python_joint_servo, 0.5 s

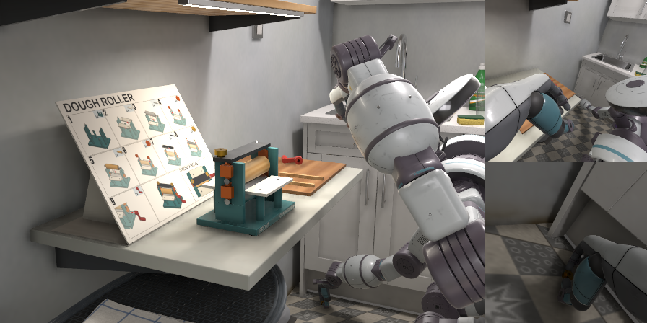R joints 66 21 13 41 -17 -37 55, 763 -674 -1, 2 -2 -100, 50 -86 3, 9, tips 24 36 133, 27 76 135, 9 55 80. L joints 114 98 -11 122 155 -84 32, 384 299 1053, -34 -55 -76, -85 53 0, 24, tips 22 -36 153, 30 -80 155, 6 -80 155. Torso joints 41. Base. Camera 106 1547 1249, 43 -87 -23, -90 -44 0
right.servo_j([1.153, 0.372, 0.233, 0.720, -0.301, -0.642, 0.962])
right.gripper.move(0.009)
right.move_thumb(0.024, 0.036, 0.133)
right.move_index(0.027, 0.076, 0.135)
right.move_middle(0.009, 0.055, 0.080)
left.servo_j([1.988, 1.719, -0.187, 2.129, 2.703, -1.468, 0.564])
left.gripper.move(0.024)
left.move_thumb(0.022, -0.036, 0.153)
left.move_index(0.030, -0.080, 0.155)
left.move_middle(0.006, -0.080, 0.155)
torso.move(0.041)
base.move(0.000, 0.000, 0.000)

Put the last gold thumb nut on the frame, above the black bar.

right.servo_j([1.108, 0.357, 0.239, 0.832, -0.286, -0.710, 0.946])
right.gripper.move(0.000)
right.move_thumb(0.025, 0.039, 0.132)
right.move_index(0.027, 0.072, 0.134)
left.move_thumb(0.022, -0.036, 0.154)
left.move_middle(0.006, -0.080, 0.154)
